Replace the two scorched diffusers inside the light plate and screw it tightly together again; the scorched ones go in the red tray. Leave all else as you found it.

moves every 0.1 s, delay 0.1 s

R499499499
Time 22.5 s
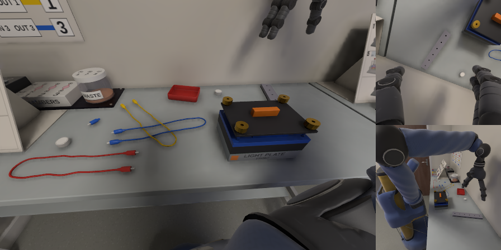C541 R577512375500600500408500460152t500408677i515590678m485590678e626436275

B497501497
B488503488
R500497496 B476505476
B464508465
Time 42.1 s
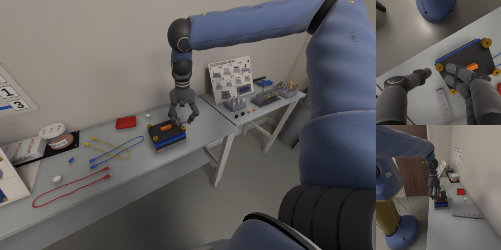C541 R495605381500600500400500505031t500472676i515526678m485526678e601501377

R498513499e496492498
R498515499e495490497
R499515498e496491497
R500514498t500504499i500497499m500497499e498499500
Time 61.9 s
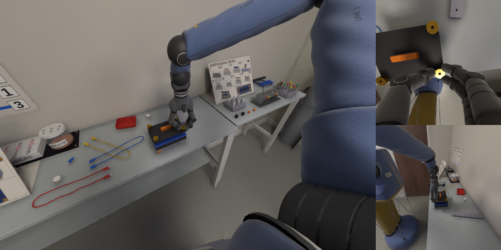C541 R493615381500600500592500538013t500482677i515516678m485518678e592485372

R501498497499453500500
R501498497499453500500e501497498
R501498497500453500500
R501498498500455500500t500510496i500495498m500493498e500496497
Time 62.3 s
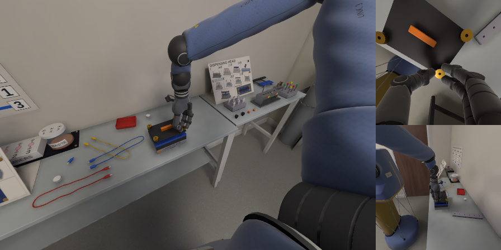C541 R494615380500600500544501590013t500482677i515516678m485518678e592483371

R501498498500471500500t500504498i500498499m500497499
Rt500499500i500501500m500501500e505508503
R500498499500500500500t500498500i500502500m500502500e507513506
R500497499500504500500t500497500i500503500m500503500e507513506
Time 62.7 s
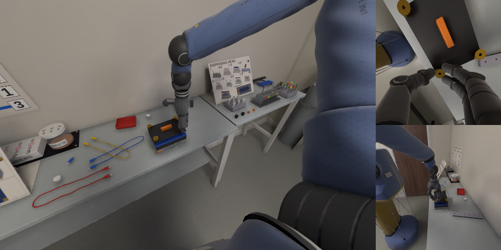C541 R494615380500600500502500600014t500481677i515517678m485519678e592482371

R499496499500518500500t500496500i500504500m500504500e505510504
R498497498500536500500t500496500m500503500
R498499498500545499500i500503500m500501500
R499499499500546499500
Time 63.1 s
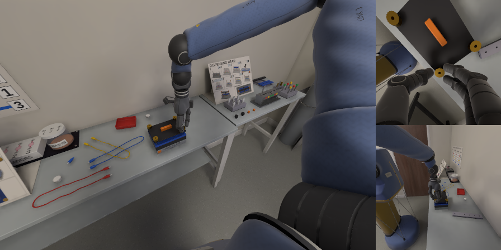C541 R494614380499600500530500595022t500477677i515521678m485523678e594486372

R499499500501546500500e503507503
R499499500501547500500
R499498499500547500500e503507503
R499499500500547500500
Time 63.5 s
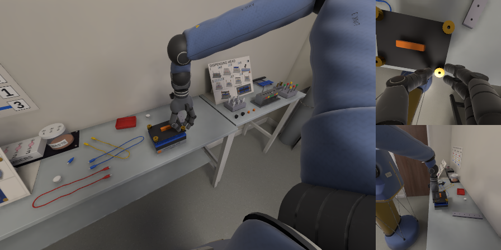C541 R494615381500600500586500552025t500475677i515523678m485523678e594489374

R499499500500547500500e503507502
R499499500501546500500
R499498500501546500500
R500498500500547500500e504506502
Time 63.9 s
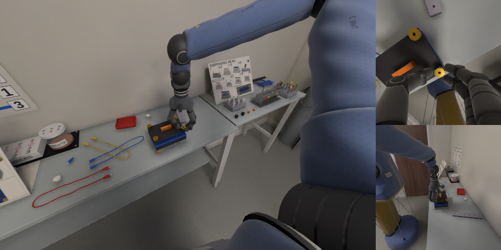C541 R494615381500600500598500482025t500475677i515523678m485523678e595491375

R501499500500547500500
R500499499500546500500e502504501
R500499499500546500500e500499499
R500498499501545500500
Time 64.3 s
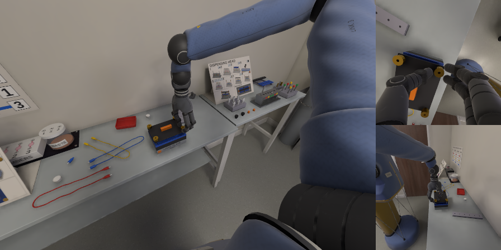C541 R494615381500600500562500421025t500475677i515523678m485523678e596493375

R501499498500545500500e503505501
R501499499500546500500
R501498499500546500500
R500499498500547500500e503508502
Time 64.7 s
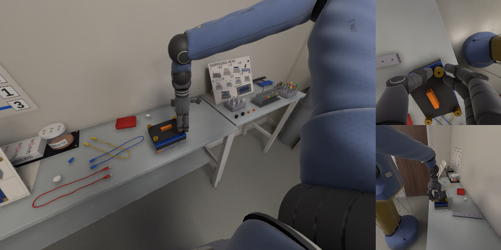C541 R494615382500600500496500400025t500475677i515523678m485523678e597494375

R500499498500547500500
R500498498500546499500e503507503
R501498498500546500500e503507502
R499499497500547500500
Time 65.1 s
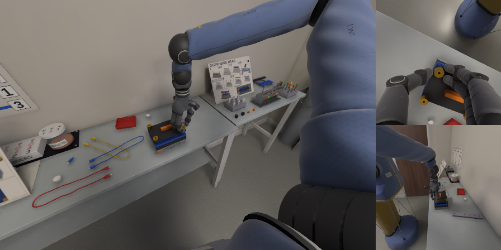C541 R495614381500600500431500428025t500475677i515523678m485523678e597496376

R500499497500547500500e503505501
R500499498500547500500
R499498497500546500500
R499499497500546500500e502507502
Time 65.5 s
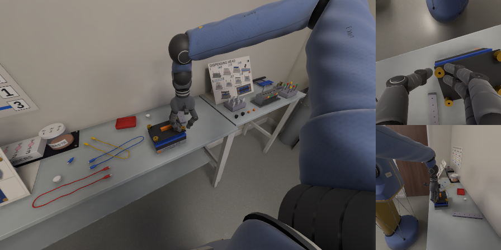C541 R495615381500600500400500492025t500475677i515523678m485523678e598498377

R499499498500547500500
R499499498500547500500e502505501
R499499498500547500500
R498498498500546500500
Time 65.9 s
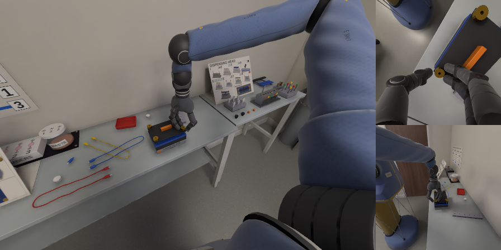C541 R495615381500600500420500560025t500475677i515523678m485523678e599500378

R499498498500535500500e501505501
R500499498500517500500
R499499498
hold
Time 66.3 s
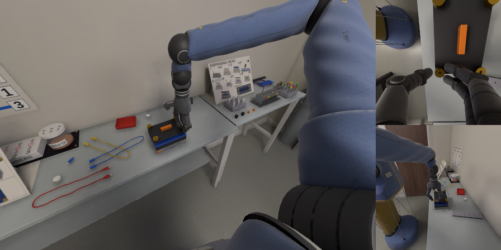C541 R494614380500600499459500591025t500475677i515523678m485523678e599501378

hold
R500500499500499500500t500506500i500495500m500495500e500499499
R500502499501498500500e498494498
R499501499501497500500i500495500m500495500e498492497
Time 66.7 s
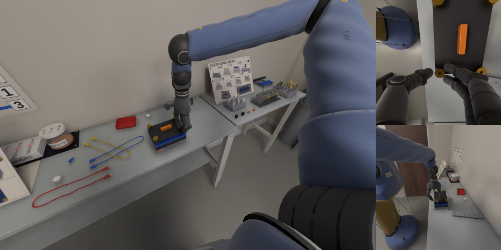C541 R494615380500600499458500591020t500478677i515521678m485521678e599501378

R499499498500497500500t500506500i500495500m500494500e499493497
R499499498500498500500t500501500i500494500m500500499e500497498
R500499499500495500500t500503499i500498499m500497499
R500499499500479500500t500507497i500496498m500494498
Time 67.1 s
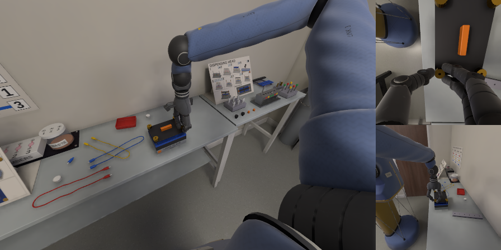C541 R494615380500600500454500589015t500481678i515517679m485519679e597497377

R500499499500462500500t500510496i500494497m500492497e501498499
R500498499500454500500t500509496
R500498499500453500500t500510496m500492497e500497498
R500498500500453500500t500511495i500493497m500491497
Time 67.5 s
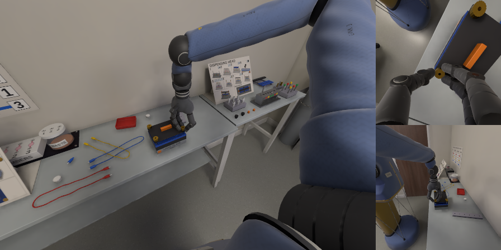C541 R495616381500600500413500550013t500482677i515516678m485518678e597496376

R499498500500454500500e500495498
R499498500500454500500t500511496
R499498500500454500500i500494498
R499498500500455500500
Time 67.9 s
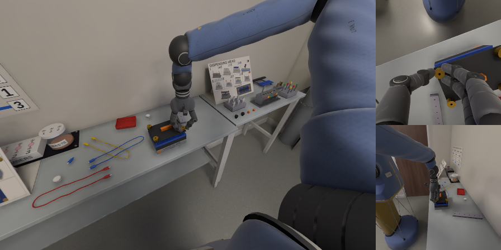C541 R495616381500600499402500480013t500481677i515515677m485517678e597493375

R499498499501455500500
R498498499501454500500
R498498499500453500500
R498498499500453500500e499498499
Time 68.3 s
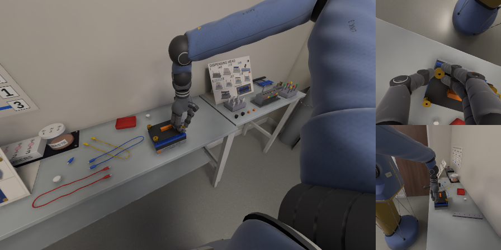C541 R495616381500600500438500421013t500481677i515515677m485517678e596493375

R498498499500454500500
R498498499500454500500e498496498
R498498498500453500500
R498498498501453500500
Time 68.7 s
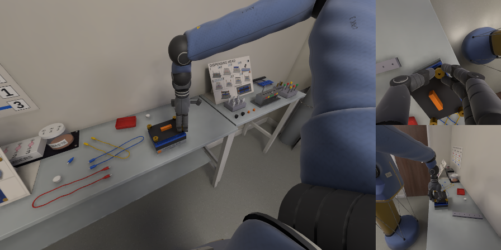C541 R494615382500600500505500400013t500481677i515515678m485517678e595491374

R498498498500453500500e497494498
R498498497500454500500
R498498497500454500500
R498498497500453500500e499496498
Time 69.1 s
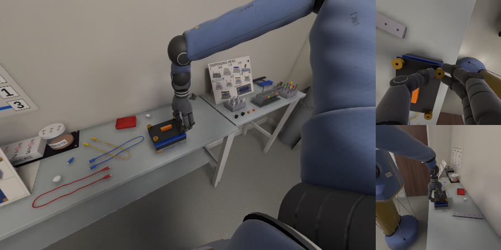C541 R494616382500600500570500428013t500481677i515516678m485517678e594488373

R498498497500453500500
R499498497500453500500e499495498
R499498497500454500500
R499498496500454500500
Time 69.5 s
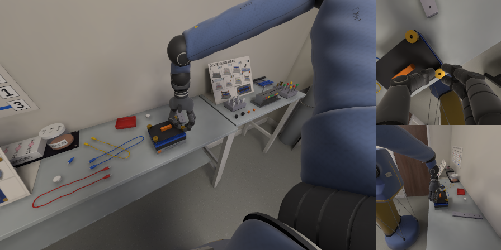C541 R493616381500600500600500493013t500481677i515516678m485517678e593486372

R500498496500453500500e500496497
R500498497500453500500e499494496
R500498497500453500500
R501498497500454500500e500496497
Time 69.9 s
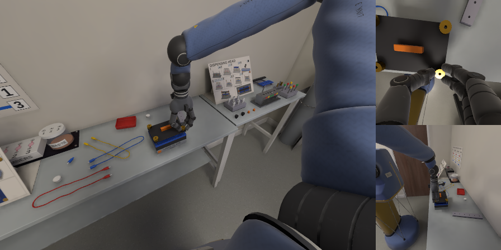C541 R493615381500600500580500561013t500482677i515516678m485518678e591483371

R501498497500454500500
R501498498500453500500e499495497
R501498498500454500500t500510496i500494498m500492497
R500498498500469500500t500504498i500497499m500496499
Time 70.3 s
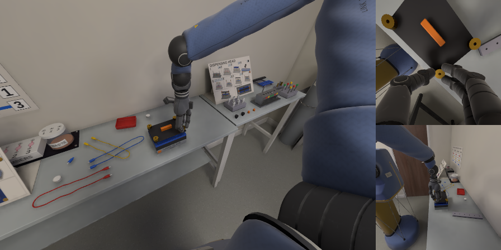C541 R494615380500600500520500598013t500482677i515516678m485518678e591480369

Rt500499500i500501500m500501500e504508504
R500497499t500498500i500502500m500502500
R500496499500502500500t500497500i500503500m500503500
R499496498500516499500t500497500i500504500m500504500
